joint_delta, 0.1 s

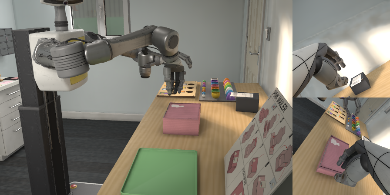R joints 70 70 -54 108 108 -69 -24, 619 -243 1041, -2 -8 -100, 25 96 -8, 22, tips 15 32 134, 25 69 135, 7 70 135, -11 70 131. L joints 52 58 -70 128 -22 -76 94, 655 149 1057, 76 -5 -64, -64 5 -77, 27, tips 15 -29 134, 24 -72 136, 6 -72 135, -11 -73 131. Torso joints 694. Base. Camera 748 -1393 1347, -19 94 -28, 98 19 -3

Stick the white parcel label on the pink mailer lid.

R500500500500500500500500t500500500i500500500m500499500 L500500500500500499500500t500500500i500500500m500500500r500500500 B500500500
